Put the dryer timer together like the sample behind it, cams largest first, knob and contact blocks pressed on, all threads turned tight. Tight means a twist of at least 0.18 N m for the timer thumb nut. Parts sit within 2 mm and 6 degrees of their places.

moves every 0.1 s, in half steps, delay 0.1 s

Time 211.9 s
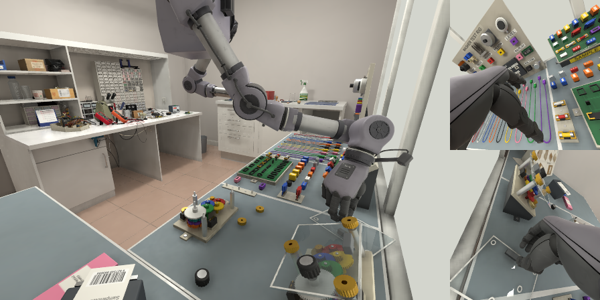C518 R575581359512599507415514450017t515531624i522563625m505563625r489540566l473538559e518511398 L562550518524597495405524522096t515512623i526395624m505394625r484394622l460398603e451499549

R502500502
hold
hold
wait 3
R496522499
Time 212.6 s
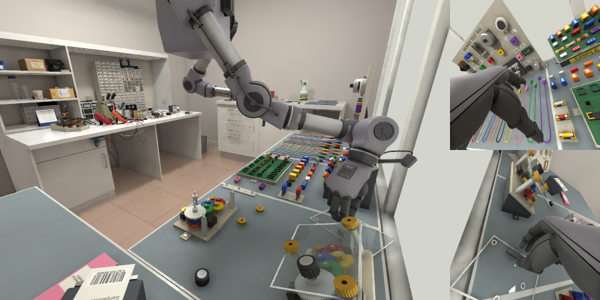C518 R575581359512599507414514452017t515531624i522563625m505563625r489540566l473538559e518510398 L562550518523597495405524522096t515512623i526395624m505394625r484394622l460398603e451499549

R493544495
R493546495
R498532496
R500526498
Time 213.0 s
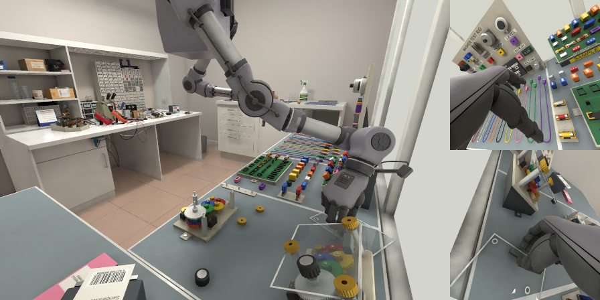C518 R574588359512599507414514452017t515531624i522563625m505563625r489540566l473538559e520509396 L562550518523597495405524522096t515512623i526395624m505394625r484394622l460398603e451499549

R498522500
R498512500
hold
Rt500506499i500498500m500499500
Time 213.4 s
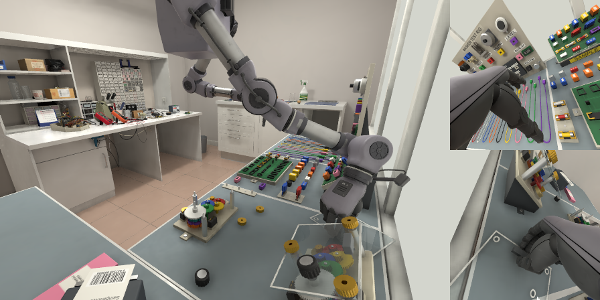C518 R574592358512599507414514452017t515531624i522563625m505562624r489540566l473538559e522508396 L562550518523597495405524522096t515512623i526395624m505394625r484394622l460398603e451499549

Rt501516495i499493498m500494498r500500497l500500498
Rt503525491i499488496m500489496
Rt503524490i499487495r500500497l500500497
Rt503523491i499485495m500491497r500500497
Ri499484494m500491496l500500498
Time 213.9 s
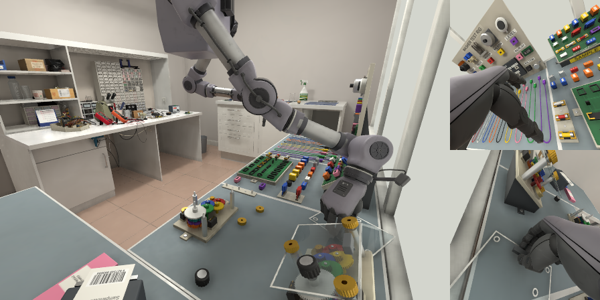C518 R574592358512599507414514452010t515536623i522563625m505558623r489540563l473538557e522508396 L562550518523597495405524522096t515512623i526395624m505394625r484394622l460398603e451499549

Rr500500497l500500498
Rt504522491r500500497l500500498
hold
Rr500501497l500501498
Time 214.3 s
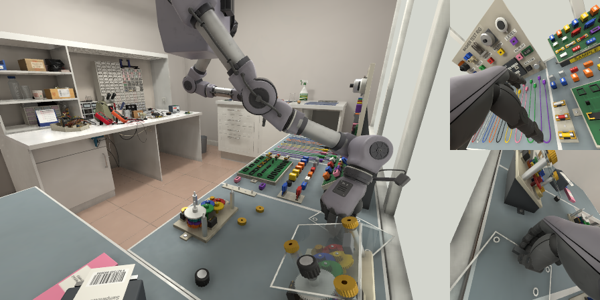C518 R574592358512599507414514452010t514536623i522563625m505558623r489540559l473538554e522508396 L562550518523597495405524522096t515512623i526395624m505394625r484394622l460398603e451499549

hold
hold
R500500500r500501499l500501498
R500498500t503517493i499488496m500494497l500501499
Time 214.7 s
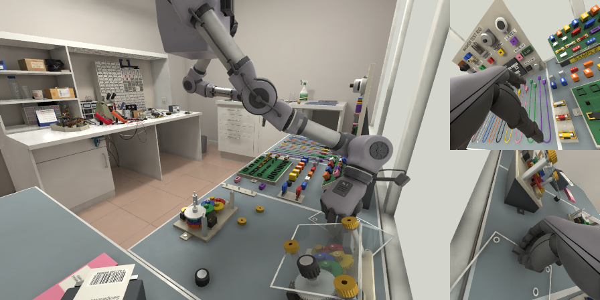C518 R574592358512599507414514452010t514536623i522563625m505558623r488541557l473539552e522508396 L562550518523597495405524522096t515512623i526395624m505394625r484394622l460398603e451499549

Rt501506498i500496499m500498499l500499500
Rt500499500i500501500m500501500r500499501l500499501
hold
Rt500499500i500501500
